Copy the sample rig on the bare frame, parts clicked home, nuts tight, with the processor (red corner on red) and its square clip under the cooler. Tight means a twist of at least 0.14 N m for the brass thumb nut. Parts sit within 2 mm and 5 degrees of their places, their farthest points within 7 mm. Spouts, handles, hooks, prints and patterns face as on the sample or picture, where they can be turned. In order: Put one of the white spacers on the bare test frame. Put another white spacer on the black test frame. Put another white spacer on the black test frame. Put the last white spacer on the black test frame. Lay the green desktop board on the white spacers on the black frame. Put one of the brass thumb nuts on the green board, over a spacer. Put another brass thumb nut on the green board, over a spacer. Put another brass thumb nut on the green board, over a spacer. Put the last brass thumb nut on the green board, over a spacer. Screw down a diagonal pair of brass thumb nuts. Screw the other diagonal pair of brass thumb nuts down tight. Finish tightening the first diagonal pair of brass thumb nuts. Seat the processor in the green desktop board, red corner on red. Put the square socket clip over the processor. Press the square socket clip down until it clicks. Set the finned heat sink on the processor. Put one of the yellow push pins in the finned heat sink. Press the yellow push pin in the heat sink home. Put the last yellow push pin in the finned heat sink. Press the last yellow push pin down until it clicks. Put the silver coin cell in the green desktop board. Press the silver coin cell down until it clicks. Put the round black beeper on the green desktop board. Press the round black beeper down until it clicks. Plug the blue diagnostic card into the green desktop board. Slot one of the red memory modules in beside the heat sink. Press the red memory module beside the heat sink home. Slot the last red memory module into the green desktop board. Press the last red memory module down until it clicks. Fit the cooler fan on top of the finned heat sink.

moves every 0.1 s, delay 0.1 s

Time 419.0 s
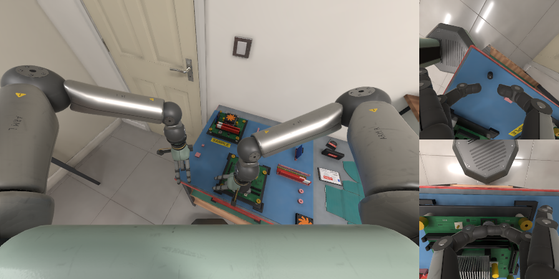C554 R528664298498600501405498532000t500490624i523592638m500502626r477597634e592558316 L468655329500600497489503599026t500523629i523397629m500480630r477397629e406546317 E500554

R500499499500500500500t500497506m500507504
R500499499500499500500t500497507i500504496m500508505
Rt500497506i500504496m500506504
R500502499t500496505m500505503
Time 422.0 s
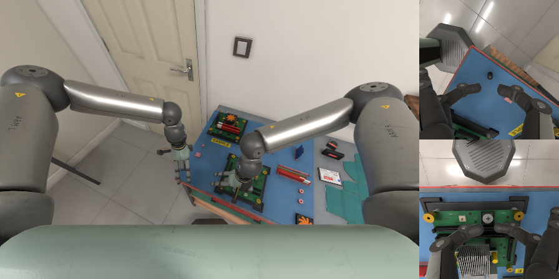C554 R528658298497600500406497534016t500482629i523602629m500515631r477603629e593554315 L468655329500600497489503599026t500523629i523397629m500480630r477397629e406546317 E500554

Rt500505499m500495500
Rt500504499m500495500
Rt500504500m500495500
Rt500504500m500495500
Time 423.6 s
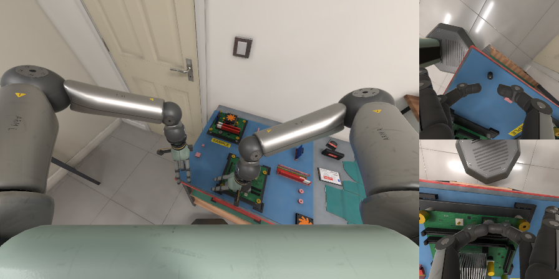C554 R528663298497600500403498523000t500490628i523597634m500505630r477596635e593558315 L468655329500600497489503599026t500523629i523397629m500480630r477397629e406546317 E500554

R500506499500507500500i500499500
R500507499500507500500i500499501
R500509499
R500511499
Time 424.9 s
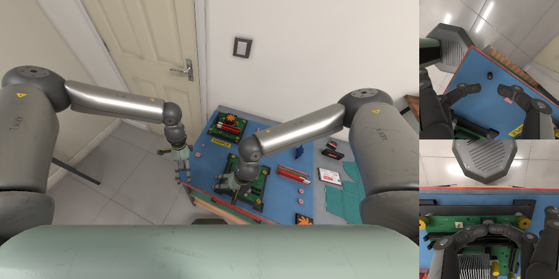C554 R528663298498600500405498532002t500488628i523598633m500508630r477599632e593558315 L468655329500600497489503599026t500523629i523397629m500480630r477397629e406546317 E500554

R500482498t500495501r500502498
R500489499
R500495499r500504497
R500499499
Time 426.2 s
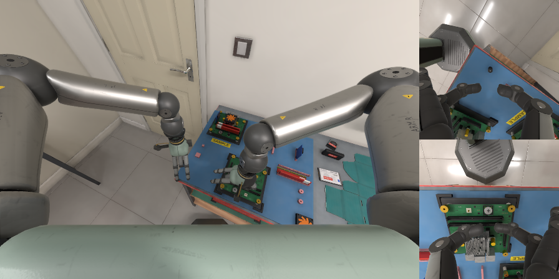C554 R528644298497600500405497532016t500482629i523602629m500516630r477603629e594546315 L468643329501600497489503599026t500523629i523397629m500480630r477397629e404540316 E500554

hold
R500500500
hold
hold
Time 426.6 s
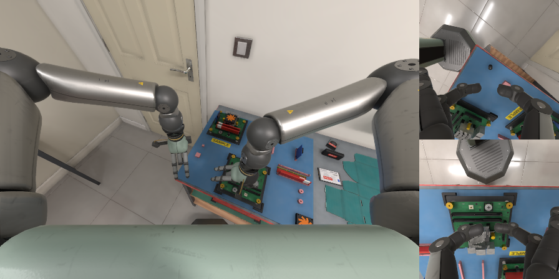C554 R529641298497600500405497533016t500482629i523602629m500516630r477603629e595542314 L468640329500600497489503599026t500523629i523397629m500480630r477397629e403537315 E500554

hold
hold
hold
hold
B500500496
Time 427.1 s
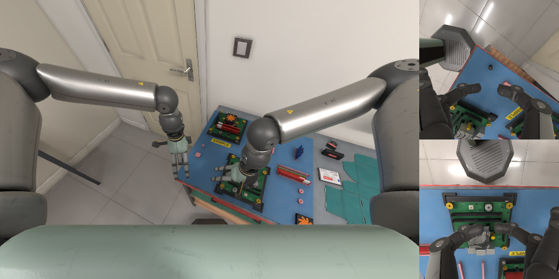C554 R529641298497600500405497532016t500482629i523602629m500516630r477603629e595542314 L468640329500600497489503599026t500523629i523397629m500480630r477397629e403537315 E500554

B500500485
R500499499 L501499498 B500500469
B500500454
B500500442
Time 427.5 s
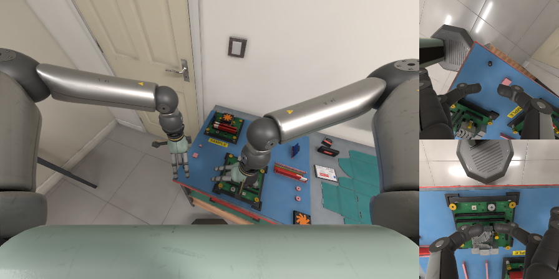C554 R529640298498600500405498533016t500482629i523602629m500516630r477603629e596542314 L468640329501600497489503599026t500523629i523397629m500480630r477397629e404537315 E500554

B500500435
B500500430
B500500432
B500500437
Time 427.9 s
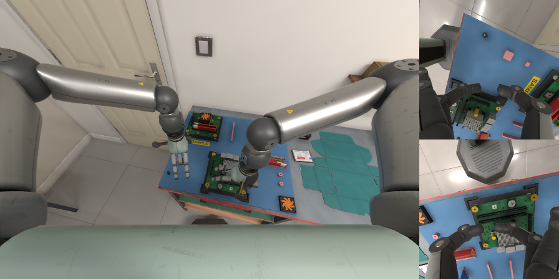C554 R529640298497600500405497533016t500482629i523602629m500516630r477603629e595542314 L468640329500600497489503599026t500523629i523397629m500480630r477397629e403537315 E500554

B500500448
B500500461
B500500475
hold
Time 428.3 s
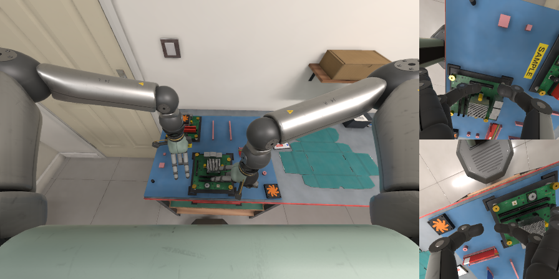C554 R528640298497600500405497533016t500482629i523602629m500516630r477603629e595542314 L468640329500600497489503599026t500523629i523397629m500480630r477397629e403537315 E500554

hold
hold
hold
hold
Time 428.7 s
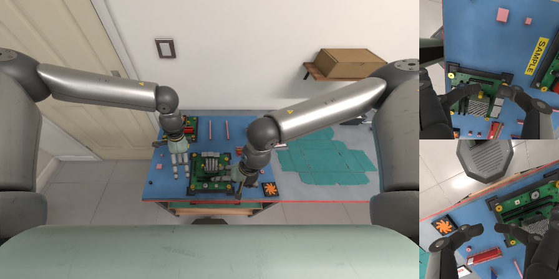C554 R529640298497600500405497533016t500482629i523602629m500516630r477603629e595542314 L468640329500600497489503599026t500523629i523397629m500480630r477397629e404537315 E500554

L496500496
L489502493500499500500
L478504488500497500500
L467506483500496500500
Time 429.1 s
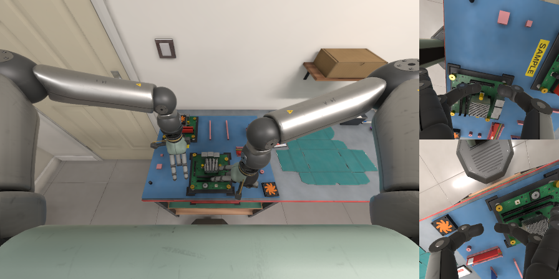C554 R528641298497600500405497533016t500482629i523602629m500516630r477603629e595542314 L466640328500600497488503599026t500523629i523397629m500480630r477397629e401537314 E500554

L456508477500495500500
L449510473500495500500
L447510471500495500500e453507461
L449511472500495500500e457506458
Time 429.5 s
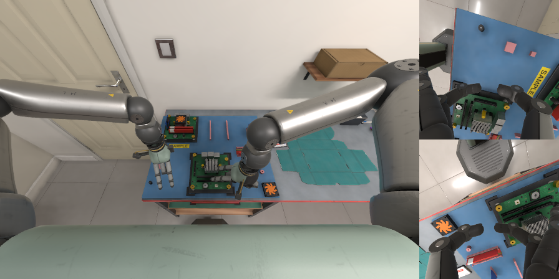C554 R529640298497600500405497533016t500482629i523602629m500516630r477603629e595542314 L448644319501600497481503598026t500523629i523397629m500480630r477397629e384540303 E500554

L455515476500495500500
L465519481500496501500
L479525488500498501500
L493525495
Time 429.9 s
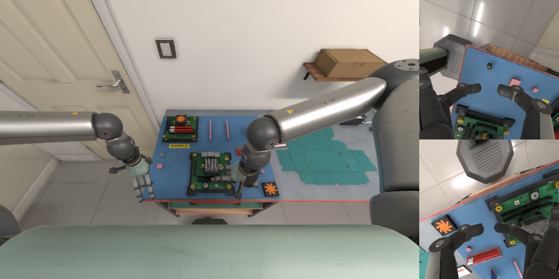C554 R529640298497600500405497533016t500482629i523602629m500516630r477603629e596542315 L429651309501600497474503597026t500523629i523397629m500480630r477397629e368545287 E500554

L500519499e501515502
L501511499e500513500
L501505499
hold
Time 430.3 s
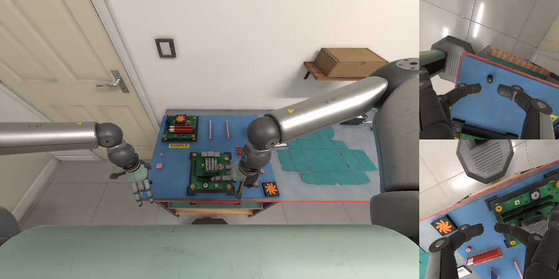C554 R529640298497600500405498533016t500482629i523602629m500516630r477603629e595541314 L426659308501600497474503596026t500523629i523397629m500480630r477397629e367550285 E500554

hold
hold
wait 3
L501499500
hold
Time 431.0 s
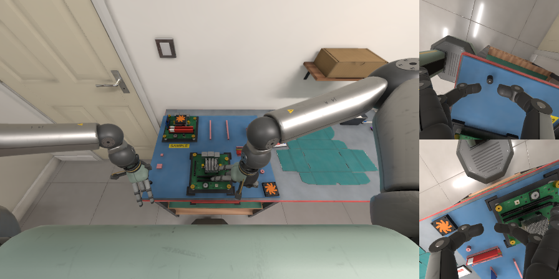C554 R529640298497600500405498533016t500482629i523602629m500516630r477603629e595541314 L427659308501600497474503596026t500523629i523397629m500480630r477397629e367551286 E500554

hold
hold
L502503499
L502508499
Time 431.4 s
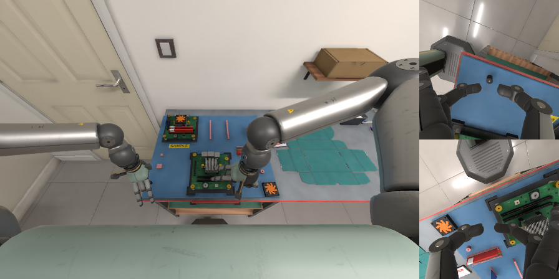C554 R529640298497600500405498533016t500482629i523602629m500516630r477603629e595541314 L427660308501600497474503596026t500523629i523397629m500480630r477397629e367551286 E500554

L502513499
L502515499
L501513499
L501508498
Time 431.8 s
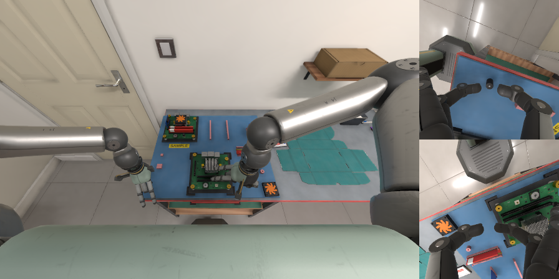C554 R529640298497600500405498533016t500482629i523602629m500516630r477603629e595541314 L427665309501600497474503596026t500523629i523397629m500480630r477397629e369553288 E500554

L500504498
hold
hold
hold
Rt500497500m500504500 Lt500496500m500503500
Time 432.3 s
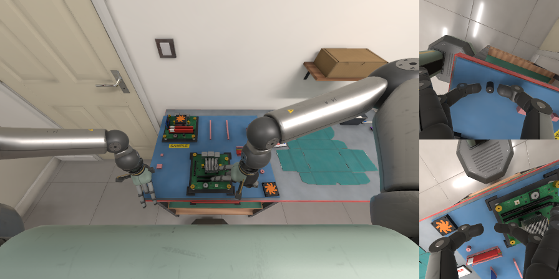C554 R529640298497600500405498533016t500482629i523602629m500516630r477603629e595541314 L427667308501600497474503596026t500523629i523397629m500480630r477397629e369555288 E500554

Lt500495500m500505500
hold
Lt500496500m500505500
Lt500497500m500505500
Lt500497500m500505500
